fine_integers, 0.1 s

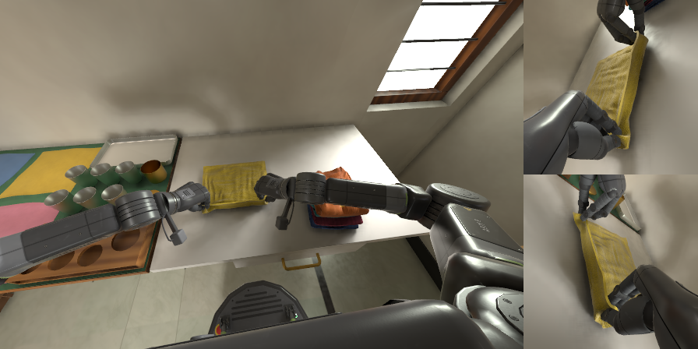R 406 -70 862, 23 0 -97, 61 78 14, 0, tips 15 42 124, 22 51 126, 6 49 126, -12 47 122, -28 49 109. L 405 137 861, 22 0 -97, -63 76 -15, 0, tips 14 -41 125, 22 -52 126, 2 -50 125, -13 -47 121, -28 -49 109. Base. Head -8 48. Camera 88 -11 1381, 63 -9 -77, -14 -99 1
40607,-7008,86174,9740,27567,1066,0,1522,4239,12422,2225,5107,12593,565,4927,12559,-1243,4725,12174,-2792,4933,10923,40493,13736,86101,-10117,27487,-1168,0,1429,-4124,12485,2182,-5216,12623,152,-4992,12548,-1271,-4730,12112,-2782,-4898,10923,0,0,0,-1405,8375

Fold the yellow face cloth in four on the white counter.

39989,-6938,85866,9747,27590,1059,22,2119,8490,9757,1764,2415,11180,485,3662,11823,-1242,4778,12174,-2786,4979,10920,39937,13812,85867,-10121,27496,-1143,0,2118,-8605,9685,1789,-2387,11133,556,-3658,11736,-1271,-4728,12114,-2774,-4895,10924,3,11,2,-1410,8373
